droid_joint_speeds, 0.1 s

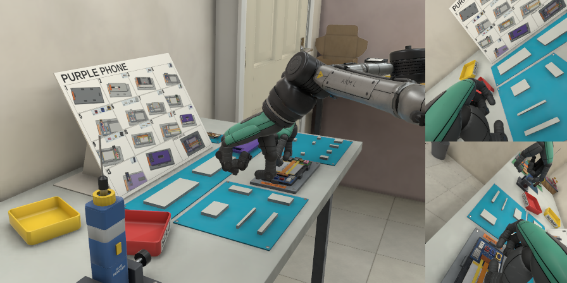R joints 83 22 -81 74 102 -61 -46, 535 39 893, 1 0 -100, -1 100 0, 12, tips 18 28 106, 17 65 107, 7 44 74, -9 40 66, -22 39 59. L joints 98 78 -92 119 61 -65 53, 507 301 960, 0 0 -100, -100 -9 0, 17, tips 17 -24 107, 17 -69 108, 7 -43 74, -10 -41 66, -21 -39 60. Torso joints 242. Base. Camera 216 945 1263, 46 -83 -31, -87 -49 1

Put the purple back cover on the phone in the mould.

[0.00, 0.00, 0.00, -0.01, 0.00, 0.00, 0.00, 0.86, 0.000, -0.018, 0.033, -0.010, 0.040, 0.050, -0.010, 0.000, 0.039, 0.000, 0.000, 0.000, 0.000, 0.000, 0.000, 0.00, 0.00, 0.00, -0.01, 0.00, 0.00, 0.00, 0.82, 0.000, 0.000, 0.000, 0.000, 0.000, 0.000, 0.000, 0.000, 0.000, 0.000, 0.000, 0.000, 0.000, 0.000, 0.000, 0.000, 0.000, 0.000, 0.00]
